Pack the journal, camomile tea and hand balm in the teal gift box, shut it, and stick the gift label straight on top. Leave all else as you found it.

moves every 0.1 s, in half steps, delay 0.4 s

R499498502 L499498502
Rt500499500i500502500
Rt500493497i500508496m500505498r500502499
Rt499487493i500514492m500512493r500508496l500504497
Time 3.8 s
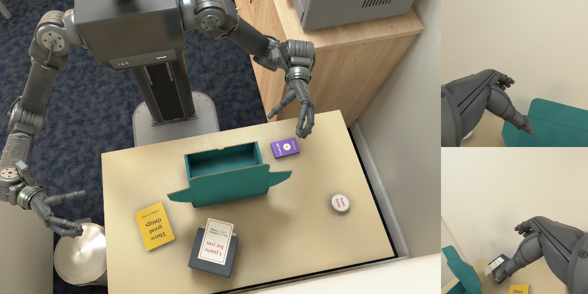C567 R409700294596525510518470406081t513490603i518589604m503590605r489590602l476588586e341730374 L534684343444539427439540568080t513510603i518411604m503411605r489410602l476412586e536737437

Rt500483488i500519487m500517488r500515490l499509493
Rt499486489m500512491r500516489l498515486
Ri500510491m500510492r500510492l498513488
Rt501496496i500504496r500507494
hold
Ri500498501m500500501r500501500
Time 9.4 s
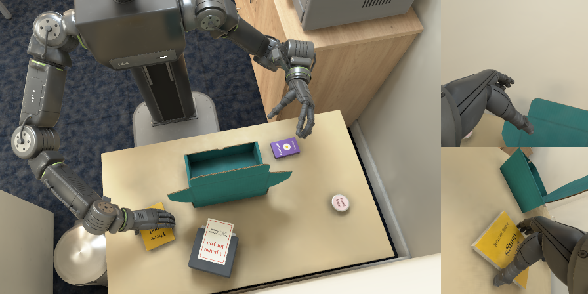C567 R442759295512597478592497539081t513485601i518594602m503594603r489595600l476593582e364712346 L534684343444539427439540568080t513510603i518411604m503411605r489410602l476412586e536737437

Rt500529504i500486504m500494501r500496501
Ri500485504
Rt501527504i500484504m500493501l500499501
Rt501528504
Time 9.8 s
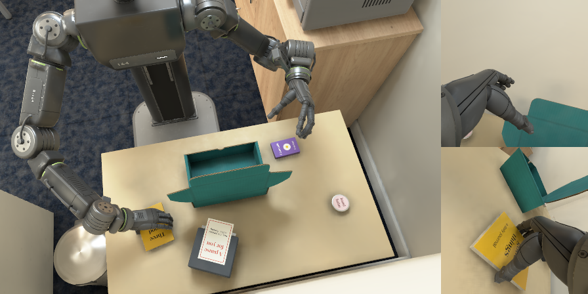C567 R442759295512597478592497539081t513487602i518591604m503589605r489587602l476585587e364712346 L534684343444539427439540568080t513510603i518411604m503411605r489410602l476412586e536737437

Rm500494501
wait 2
R499480502
R495456507498500499500e485478494
R488436528495502497500e454474503
R481432560492504494500t501529503i500484503m500492500r500498500
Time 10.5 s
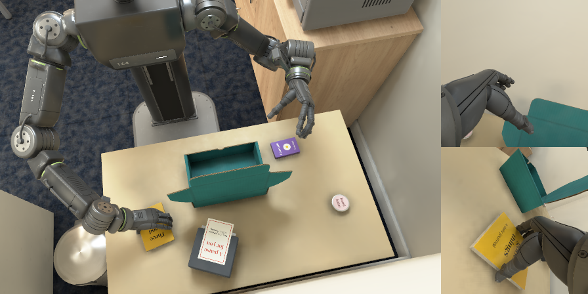C567 R442759295512597478592497538081t512488603i517589604m503588605r489586602l476583588e364712346 L534684343444539427439540568080t513510603i518411604m503411605r489410602l476412586e536737437

R484434595488506492500t500515500i500493500m500494500l500498501
R494438619487508491500t499486498i500502497m500488499r500490500l500491503 L498498503
R506448613488508492500t499484498i500507497m500496500r500494499l501494502
R509468579t500480498i501516497m500505500r500501499l500502499
